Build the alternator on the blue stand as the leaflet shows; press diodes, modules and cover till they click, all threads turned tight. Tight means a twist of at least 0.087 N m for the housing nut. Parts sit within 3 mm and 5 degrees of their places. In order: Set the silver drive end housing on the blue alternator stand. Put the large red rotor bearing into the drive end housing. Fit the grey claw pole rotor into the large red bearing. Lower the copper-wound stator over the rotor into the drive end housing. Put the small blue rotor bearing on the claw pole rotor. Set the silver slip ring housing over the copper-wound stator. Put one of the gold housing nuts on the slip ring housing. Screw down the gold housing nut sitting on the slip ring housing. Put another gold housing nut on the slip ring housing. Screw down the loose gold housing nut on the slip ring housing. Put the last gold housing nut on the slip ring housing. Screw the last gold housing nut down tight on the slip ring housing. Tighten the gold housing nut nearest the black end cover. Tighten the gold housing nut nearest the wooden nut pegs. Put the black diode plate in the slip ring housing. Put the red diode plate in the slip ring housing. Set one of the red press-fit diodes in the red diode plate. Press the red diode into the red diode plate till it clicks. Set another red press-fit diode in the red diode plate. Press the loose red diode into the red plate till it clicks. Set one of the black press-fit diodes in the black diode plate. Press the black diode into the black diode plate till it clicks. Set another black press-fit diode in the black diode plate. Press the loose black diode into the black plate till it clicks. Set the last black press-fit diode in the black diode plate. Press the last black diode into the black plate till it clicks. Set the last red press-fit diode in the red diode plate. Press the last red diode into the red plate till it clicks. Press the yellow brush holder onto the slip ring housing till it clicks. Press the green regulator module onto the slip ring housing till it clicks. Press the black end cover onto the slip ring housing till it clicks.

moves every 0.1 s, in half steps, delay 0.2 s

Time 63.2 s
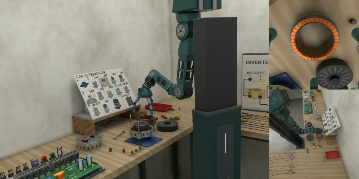C510 R513610680500600499599500487146t500419653i571541653m430540652e567571626

hold
R498518501
R498536501
R498546499
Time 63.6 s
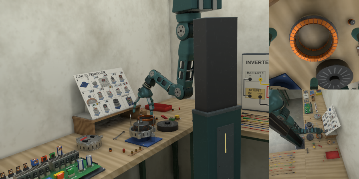C510 R513612680500600500599500487146t500419653i571541653m430540652e567571626

R498546499
R499540498
R502530499
R500524500
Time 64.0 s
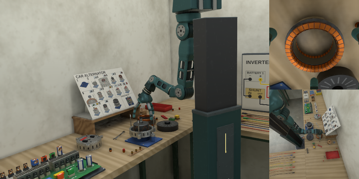C510 R513621680500600499599500487146t500419653i571541653m430540652e568571625

R500522500
R500514500
hold
hold
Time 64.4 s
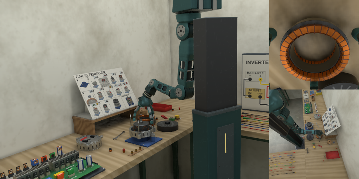C510 R513626680500600499599500487146t500419653i571541653m430540652e568571624

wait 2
Rt500506500i496498500m505497500
hold
Ri496498500
Rt500502500i496498500m504497500
Rt500501500i496498500m504497500
Rt500502500i496498500m504497500
Rt500503500i497498500m505497500
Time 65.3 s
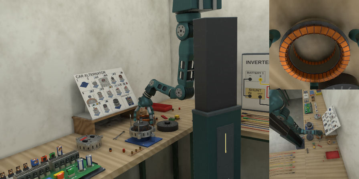C510 R513626680500600500599500487130t500425653i564537653m438536652e568571624

Rt500503500i497498500m505497500
Rt500503499i497498499m501500500
Rt500503499i496498499
Rt500503500i501500500
Rt500504500
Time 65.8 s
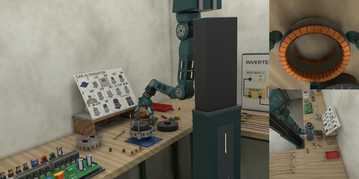C510 R513626680500600500599500487123t500430652i561535652m440535652e569571624

Rt500507502i487493502m512493502
Rt500526500i463478497m536479497
Rt500543495i443467486m556468486
Rt500549492i439465480m561465480
R500492500502498499500t500548492i439465480
R499480498
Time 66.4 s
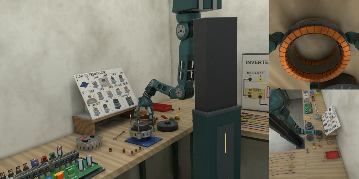C510 R513626680500600500599500487118t500433653i559534653m442534653e569571624

R498460484500496500500
R494440464500492500500
R493420442500486500500
R490412426500480500500
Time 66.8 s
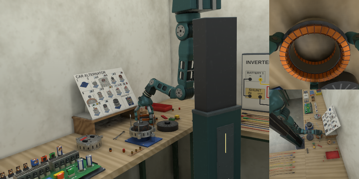C510 R512621678500600500599500489118t500434653i559534653m442533653e569571622

R488414416501478502500
R489420412500478500500
R489422412500478500500
R488424410500478500500
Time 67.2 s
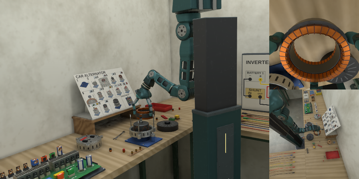C510 R510605661500600500600500504118t500434653i559534653m442533653e572572618

R487428406498476501500
R486432404498476501500
R488438402500476500500
R487446398500474500500
